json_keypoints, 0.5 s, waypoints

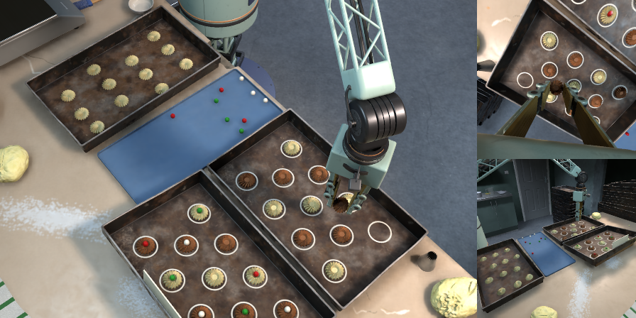R 593 -789 975, -2 1 -100, -99 10 2, 36. Base. Camera 534 -1454 2111, -16 52 -84, 95 31 1
{"arm": {"points": [595.4, -790.0, 1094.7, 621.2, -791.7, 974.2, 565.5, -786.1, 975.2]}, "base": [0.0, 0.0, 0.000]}

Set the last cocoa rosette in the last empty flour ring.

{"arm": {"points": [694.4, -787.2, 1052.8, 721.3, -791.9, 932.9, 667.6, -782.9, 932.8]}, "base": [0.1, 0.0, 0.000]}
